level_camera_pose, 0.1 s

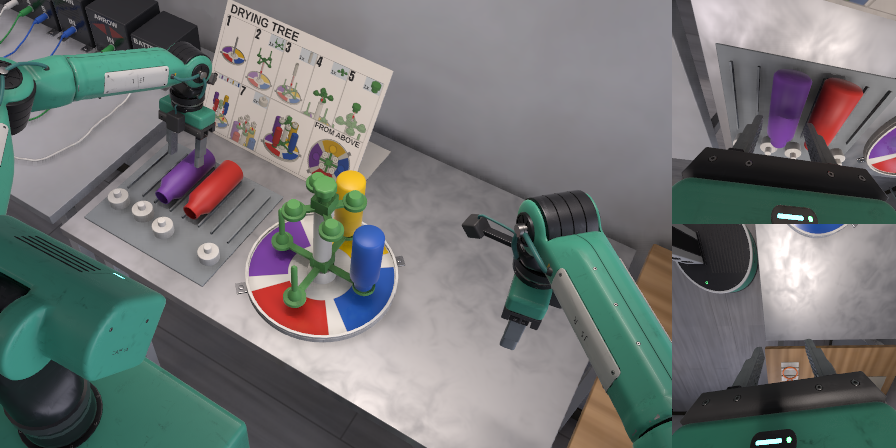R 277 810 487, 1 100 -1, 39 1 92, 60. L -279 1058 1027, -12 97 -22, 85 -1 -53, 61. Base. Camera 1141, 3 78 63, 100 -4 0
R569702372501600499539501592060 L430764507488597478585499447061 B500500500

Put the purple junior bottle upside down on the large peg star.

L431772507
